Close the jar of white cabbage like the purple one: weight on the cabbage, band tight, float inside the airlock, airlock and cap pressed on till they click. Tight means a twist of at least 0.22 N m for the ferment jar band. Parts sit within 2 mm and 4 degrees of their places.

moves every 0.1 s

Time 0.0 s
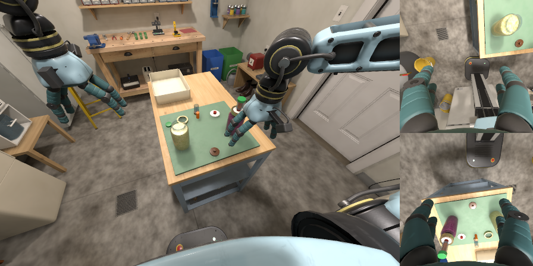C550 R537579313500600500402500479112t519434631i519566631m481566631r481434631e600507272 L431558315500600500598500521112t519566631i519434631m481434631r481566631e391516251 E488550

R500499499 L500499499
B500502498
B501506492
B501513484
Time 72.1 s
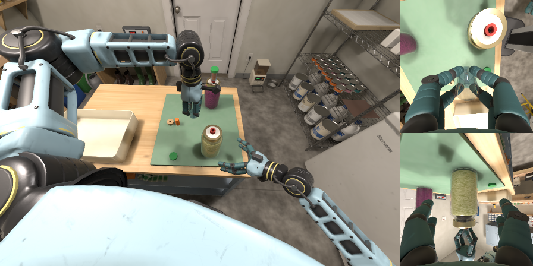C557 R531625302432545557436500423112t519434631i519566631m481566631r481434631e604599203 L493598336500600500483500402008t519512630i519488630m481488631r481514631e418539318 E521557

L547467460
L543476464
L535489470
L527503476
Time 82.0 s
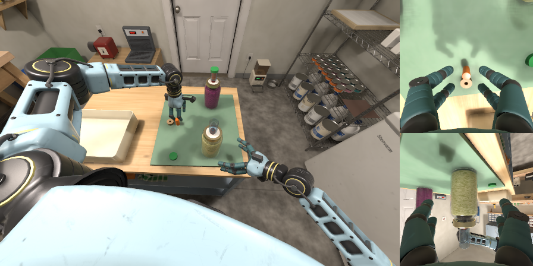C558 R531625302432545557436500423112t519434631i519566631m481566631r481434631e604599202 L472634361500600499482499402043t519529631i519470631m481470631r481530631e415554317 E521557

hold
hold
L500500499500499500500
hold
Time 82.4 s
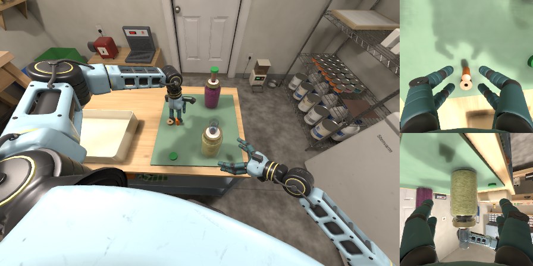C557 R531625302432545557436500423112t519434631i519566631m481566631r481434631e604599202 L472635361500600500483500402043t519529631i519470631m481470631r481530631e415554317 E521557

hold
hold
L500505499t500496500i500505500m500505500r500495500
L501511498
L501517498t500499500i500501500m500501500r500499500
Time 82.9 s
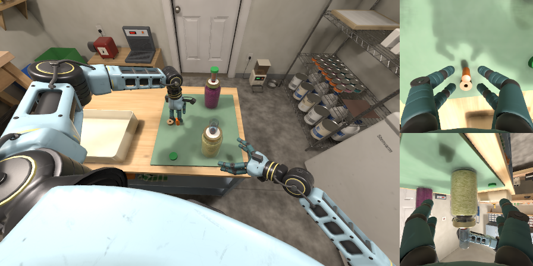C557 R531625302432545557436500423112t519434631i519566631m481566631r481434631e604599202 L472636361500600500483500401038t519527631i519473631m481473631r481527631e415555317 E521557

L501519499t500491498i500513497m500513497r500486497
L501518499t500499500i500501500m500501500r500498500
L500515499t500491498i500513497m500513497r500487497
L500510499t500503501i500496501m500496501r500504501
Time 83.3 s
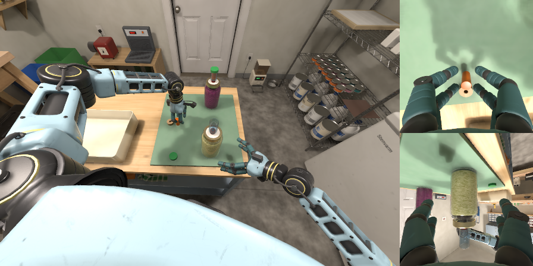C558 R531625302432545557436500423112t519434631i519566631m481566631r481434631e604599202 L472641361500600499483499401028t519523631i519478630m481479630r481521630e417557318 E521557

Lr500505501
hold
hold
hold
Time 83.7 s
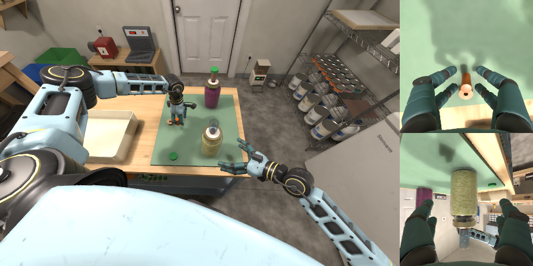C558 R531625302432545557436500423112t519434631i519566631m481566631r481434631e604599202 L472643361500600500483500401033t519525631i519475631m481475631r481525631e417558318 E521557

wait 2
Lt500495500i500504500m500504500r500495500
hold
Lt500494500i500504500m500504500r500495500
Li500504500m500504500r500496500
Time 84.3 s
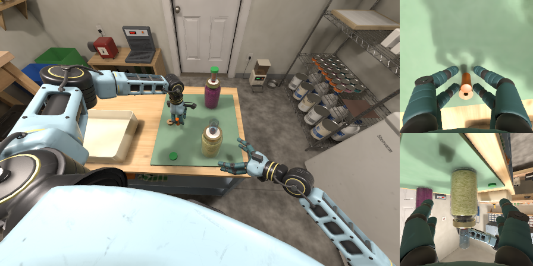C558 R531625302432545557436500423112t519434631i519566631m481566631r481434631e604599202 L472643361500600500483500401024t519519631i519479631m481479631r481520631e417558318 E521557

Li500501500m500501500r500499500
Lt500495498i500506498m500506498r500493498
Lt500499500i500502500m500502500r500499500
Lt500497499i500503499m500504499r500496499
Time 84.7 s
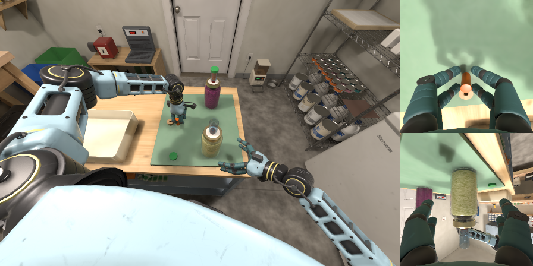C558 R531625302432545557436500423112t519434631i519566631m481566631r481434631e604599202 L472643361500600500483500401017t519516631i519483630m481482630r481518631e417558318 E521557

Lt500502501i500500502m500501501r500500501
Li500500501
L499495499
L500489499
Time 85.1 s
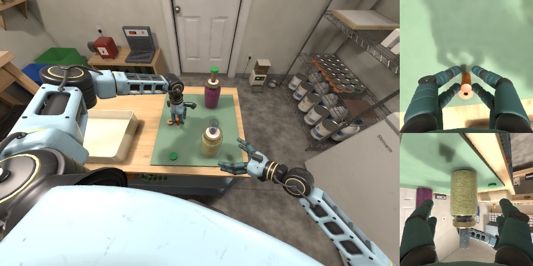C558 R531625302432545557436500423112t519434631i519566631m481566631r481434631e604599202 L472643361500600500483500401018t519517631i519483631m481482631r481518632e417558318 E521557

L500479499
L500468499r500499499
L501459498
L503451496
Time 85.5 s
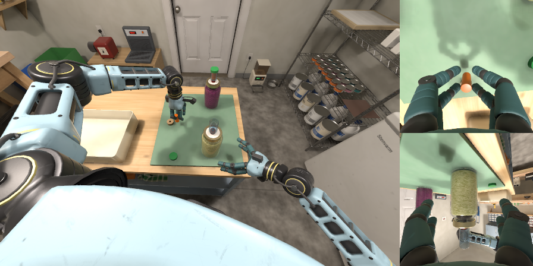C558 R531625302432545557436500423112t519434631i519566631m481566631r481434631e604599202 L472633361500600500483500401018t519517631i519483631m481482631r481518631e415555317 E521557

Re500500502 L506449493e495480498
L509448490m500502500
L514450485
L519452481m500502499
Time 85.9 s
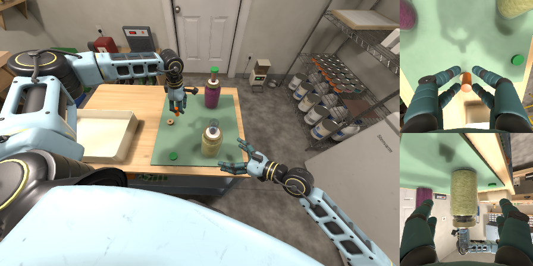C558 R531625302432545557436500423112t519434631i519566631m481566631r481434631e604598203 L476618358500600500483500401018t519517631i519483631m481482632r481518631e413549316 E521557

L524454476
L529456472r500498500
L534456467500501500500
L537456463
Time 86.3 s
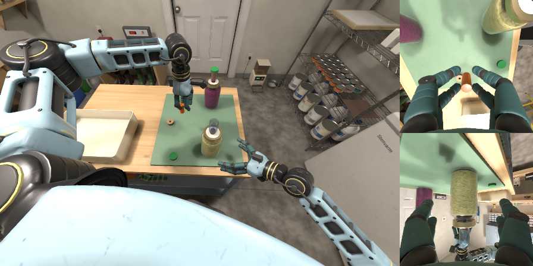C558 R531625302432545557436500423112t519434631i519566631m481566631r481434631e604598203 L485604350500600500483500401018t519517631i519483631m481482631r481518631e415544317 E521557

L540455461e523478507
L541454459r500498499
L542453459
L542453459
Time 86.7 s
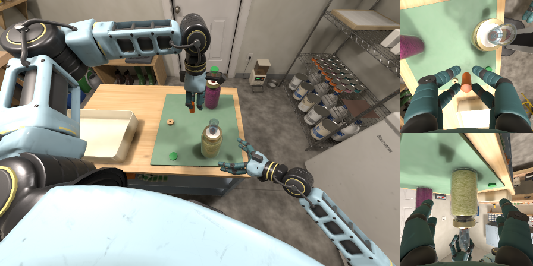C557 R531625302432545557436500423112t519434631i519566631m481566631r481434631e604598203 L496591339500600501482501402018t519517631i519483631m481482631r481518631e422537319 E521557

L541454459
L540457460
L536465463
L532475468
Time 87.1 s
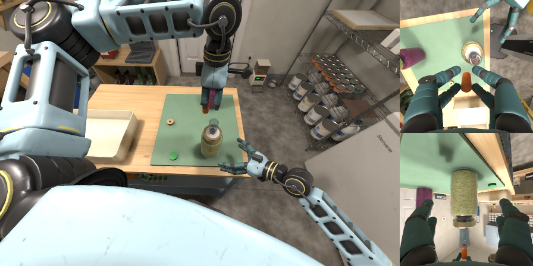C557 R531625302432545557436500423112t519434631i519566631m481566631r481434631e604598203 L508578327500600500482500402018t519517631i519483631m481482631r481518631e433530320 E521557

L525489474
L519503481e519495500
L512513487
L506519492r500498500
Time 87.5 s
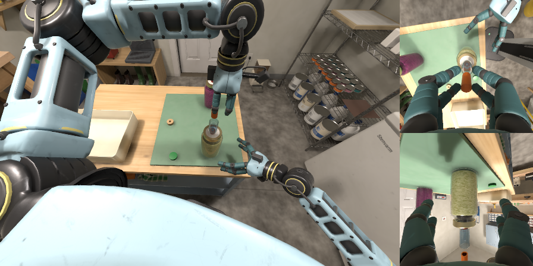C557 R531625302432545557436500423112t519434631i519566631m481566631r481434631e604598203 L516576321500600500482500402018t519517631i519483631m481482631r481518631e440528320 E521557

R499499499 L502517496
L500511498
hold
L499502499
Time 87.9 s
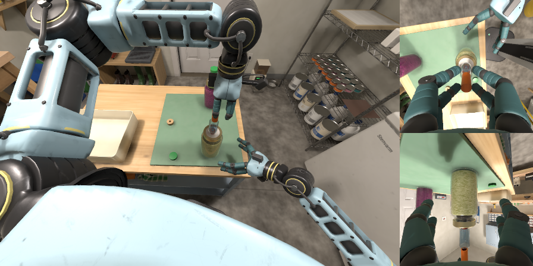C557 R531624302432545557436500423112t519434631i519566631m481566631r481434631e604598203 L517581320500600500482500402018t519517631i519483631m481482631r481518631e440529321 E521557

hold
hold
hold
Lr500497499
hold
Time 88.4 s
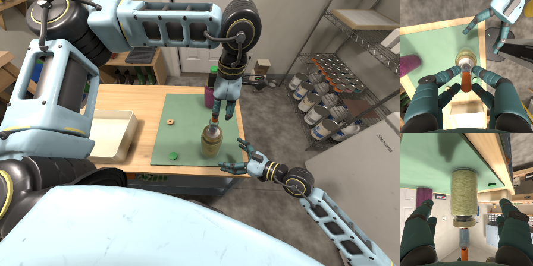C557 R531624302432545557436500423112t519434631i519566631m481566631r481434631e604598203 L517581320500600500482500402018t519517631i519483631m481482631r481518631e440529321 E521557

hold
L499502500500500501500
L499504500
L499509500r500498499
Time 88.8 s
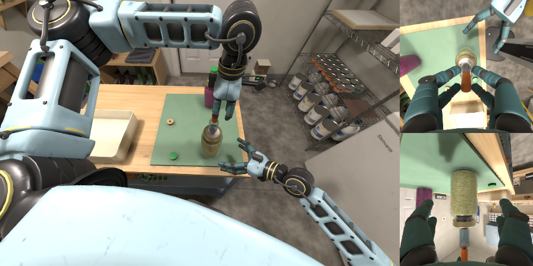C557 R531624302432545557436500423112t519434631i519566631m481566631r481434631e604598203 L516582320499600500482500402018t519517631i519483631m481482631r481517631e440530321 E521557

L499513500
L499516499m500502500
L499517499
L499517499
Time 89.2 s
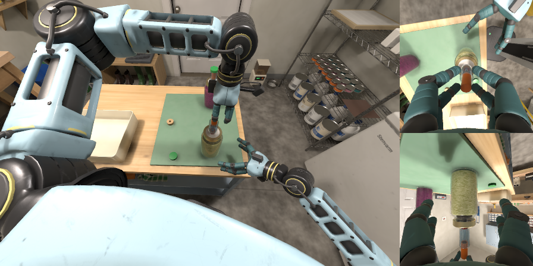C557 R531624302432545557436500423112t519434631i519566631m481566631r481434631e604598203 L517586320499600500482500402018t519517631i519483631m481482631r481517631e440531322 E521557

L499516499
L499513499m500503499
L499510499
L499506499
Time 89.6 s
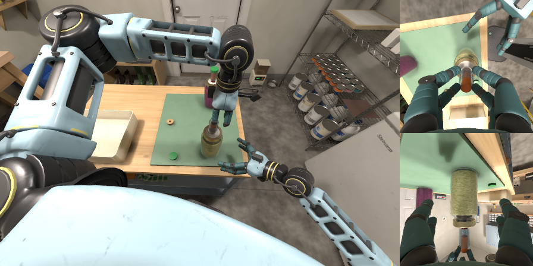C557 R531624302432545557436500423112t519434631i519566631m481566631r481434631e604598203 L516591320499600500482500402018t519517631i519483631m481482631r481517631e440533322 E521557

hold
hold
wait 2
Lr500498500
hold
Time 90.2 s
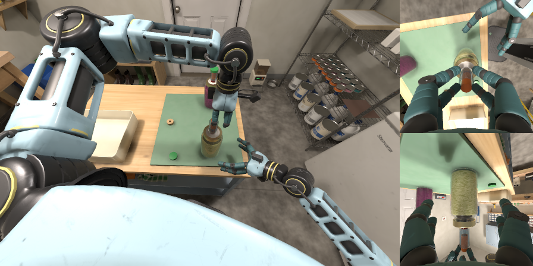C557 R531624302432545557436500423112t519434631i519566631m481566631r481434631e604598203 L516591320499600500482500402018t519517631i519483631m481482631r481518631e440534322 E521557

hold
hold
hold
Lt500506500i500494500m500497499r500504500
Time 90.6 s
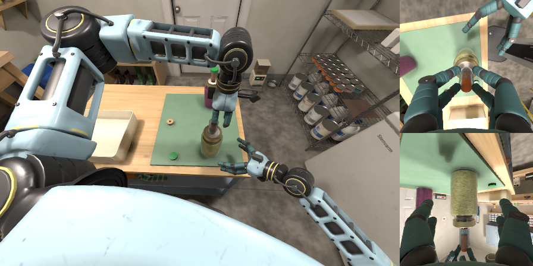C557 R531624302432545557436500423112t519434631i519566631m481566631r481434631e604598203 L516591320499600500482500402019t519518631i519483631m481482631r481518631e440534322 E521557

Lm500495499r500505499
Lm500495499r500506499
Lm500497500r500503500
Lm500498501
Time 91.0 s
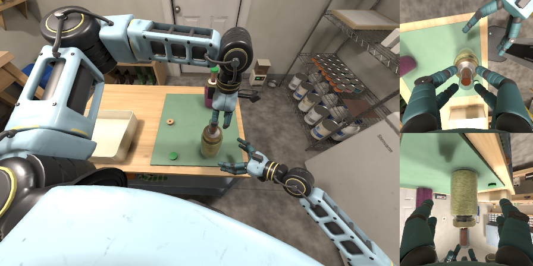C557 R531624302432545557436500423112t519434631i519566631m481566631r481434631e604598203 L516591320499600500482500402030t519523631i519477631m481478630r481523631e440534322 E521557

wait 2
L500497502
L501494506
L503494511
L505496514
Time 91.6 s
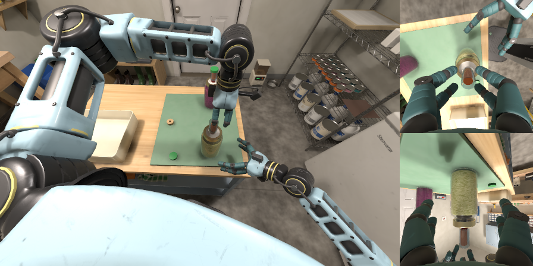C557 R531624302432545557436500423112t519434631i519566631m481566631r481434631e604598203 L517590322499600500482500402030t519523631i519477631m481476631r481523631e441534322 E521557

L505501514500500499500
L504505512
L502508507
L501508503
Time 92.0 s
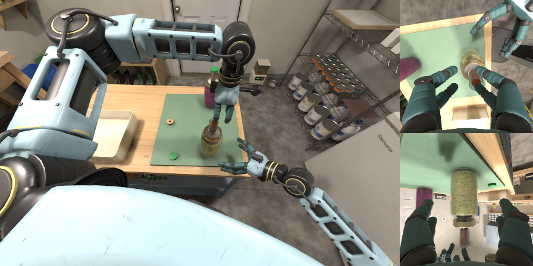C557 R531624302432545557436500423112t519434631i519566631m481566631r481434631e604598203 L518591326500600499482499402030t519523631i519477631m481476631r481523631e442535323 E521557

L500506501
hold
hold
hold
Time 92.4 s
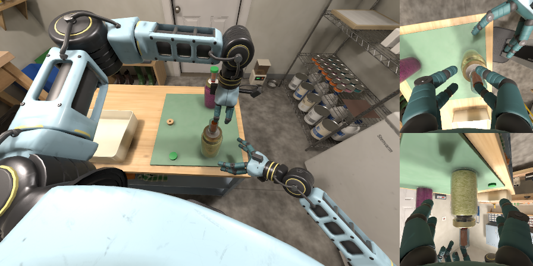C557 R531624302432545557436500423112t519434631i519566631m481566631r481434631e604598203 L519593326500600500482500402030t519523631i519477631m481476631r481523631e442535323 E521557

hold
hold
L499500499
hold
L499501499
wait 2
L499501499
hold
L498500499
hold
L498500499
hold
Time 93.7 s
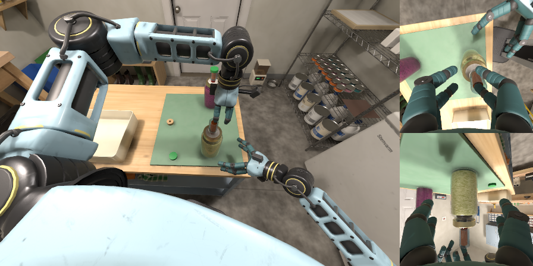C557 R531624302432545557436500423112t519434631i519566631m481566631r481434631e604598203 L518593326500600500482500402030t519523631i519477631m481476631r481523631e442536323 E521557

hold
hold
L498500498
hold
hold
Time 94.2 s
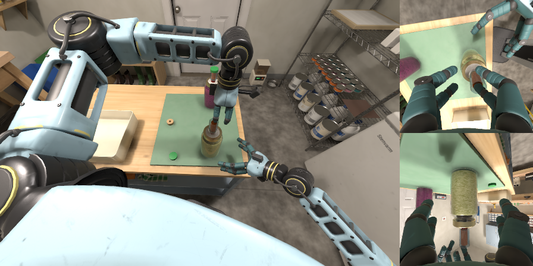C557 R531624302432545557436500423112t519434631i519566631m481566631r481434631e604598203 L518593326500600500482500402030t519523631i519477631m481476631r481523631e442535323 E521557

hold
L498500499
hold
hold
Lr500501501
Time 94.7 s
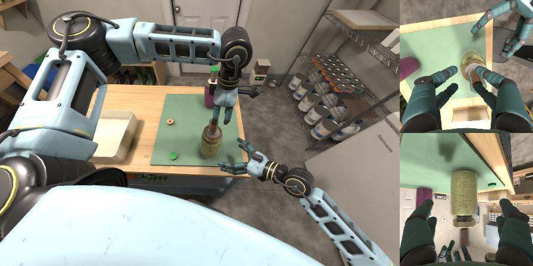C557 R531624302432545557436500423112t519434631i519566631m481566631r481434631e604598203 L518593326500600500482500402030t519523631i519477631m481476631r481523631e442536323 E521557

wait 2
L499501499
L499498499
L499495499
L498492496r500502500
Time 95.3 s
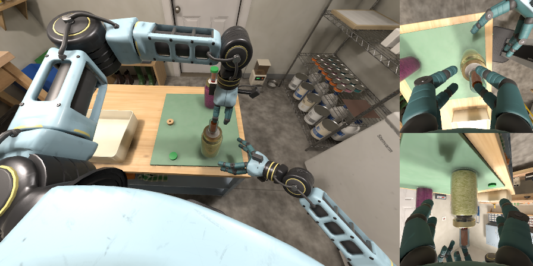C557 R531624302432545557436500423112t519434631i519566631m481566631r481434631e604598203 L518593326500600500482500402030t519523631i519477631m481476631r481523632e442535323 E521557

L497490492r500501500
L496492486r500500499
L495494483
L495497484
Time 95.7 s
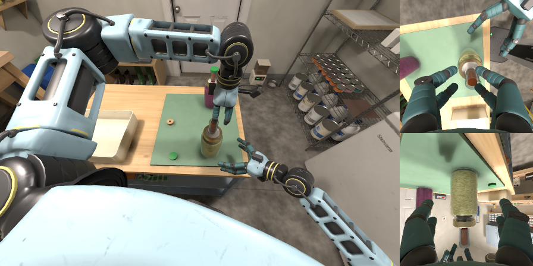C557 R531624302432545557436500423112t519434631i519566631m481566631r481434631e604598203 L517590323500600500482500402030t519523631i519477631m481476631r481523631e441534322 E521557

L496498489
hold
hold
hold
L499500499
